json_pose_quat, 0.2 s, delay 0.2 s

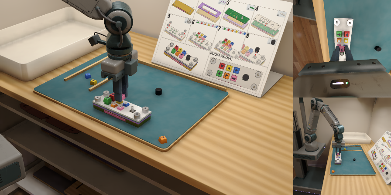R 437 -231 854, 0 1 -100, 96 29 0, 17. Camera -167 -991 1428, 58 63 -52, 73 -68 0
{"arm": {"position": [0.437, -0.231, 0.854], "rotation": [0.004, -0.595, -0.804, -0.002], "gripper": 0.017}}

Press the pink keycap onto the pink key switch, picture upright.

{"arm": {"position": [0.428, -0.240, 0.847], "rotation": [0.003, -0.644, -0.765, 0.002], "gripper": 0.009}}
